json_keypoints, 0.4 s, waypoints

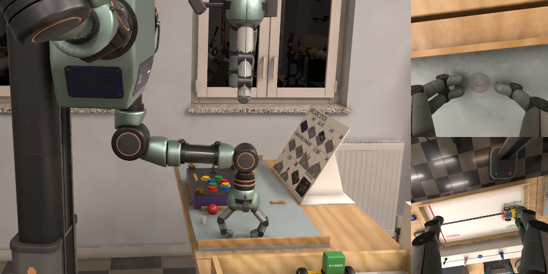R 330 -400 534, 0 0 -100, 0 100 0, 126, tips 0 -75 146, 12 74 147, -12 74 147. L 371 234 11, 0 0 -100, -100 0 0, 47, tips 0 33 129, 12 -31 130, -12 -32 130. Base. Camera 297 -1227 649, -2 97 -23, 100 3 2
{"right": {"points": [330.2, -400.3, 653.7, 330.0, -473.3, 533.7, 329.9, -327.2, 533.8], "thumb": [0.0, -74.9, 145.6], "index": [11.5, 73.7, 146.7], "middle": [-11.5, 73.7, 146.7]}, "left": {"points": [371.5, 234.6, 131.5, 337.8, 234.4, 11.5, 404.8, 234.1, 11.4], "thumb": [0.0, 32.7, 129.4], "index": [11.5, -31.1, 130.3], "middle": [-11.5, -31.7, 130.4]}, "base": [0.0, 0.0, 0.000]}

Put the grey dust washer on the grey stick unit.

{"right": {"points": [329.8, -399.6, 654.0, 329.7, -472.7, 534.0, 329.7, -326.6, 533.9]}, "left": {"points": [371.1, 233.6, 131.0, 341.6, 233.7, 11.1, 399.8, 233.8, 10.9], "thumb": [0.0, 28.7, 129.4], "index": [11.5, -26.1, 130.3], "middle": [-11.5, -26.7, 130.4]}, "base": [0.3, -0.5, 0.000]}
